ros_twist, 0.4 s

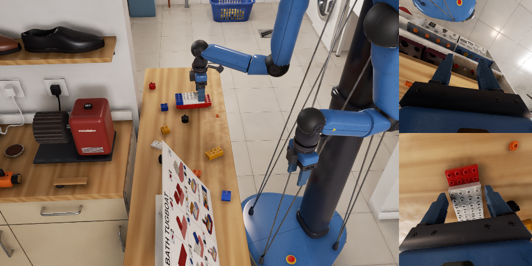R 343 -424 58, 0 0 -100, 20 98 0, 75. L 245 225 157, 0 0 -100, 1 100 0, 49. Base. Camera 791 863 1034, -24 -71 -67, -94 33 0

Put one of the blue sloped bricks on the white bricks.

right_twist: {linear: {x: 0.003, y: 0.127, z: 0.108}, angular: {x: 0.00, y: -0.01, z: 0.08}}
right_gripper: {position: 0.050}
left_twist: {linear: {x: 0.160, y: 0.132, z: -0.024}, angular: {x: -0.01, y: 0.00, z: -0.21}}
left_gripper: {position: 0.049}
cmd_vel: {linear: {x: 0.000, y: 0.000}, angular: {z: 0.000}}
